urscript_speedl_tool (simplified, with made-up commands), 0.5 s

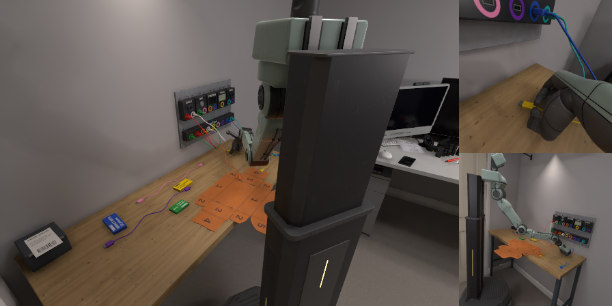R 10 692 1386, -43 89 12, 27 0 96, 0, tips 23 42 128, 24 69 131, 8 52 82, -13 49 72. Base. Camera 689, 0 45 89, 100 0 0

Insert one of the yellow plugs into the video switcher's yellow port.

speedl(in_tool([-0.009, -0.014, -0.092, -0.07, 0.00, 0.14]), a=5)
rq_move(255)
set_thumb([-0.002, -0.008, 0.006])
set_index([-0.002, 0.010, 0.006])
set_middle([0.000, 0.002, -0.007])
set_ring([0.000, 0.002, -0.006])
set_base([0.000, 0.000, 0.000])
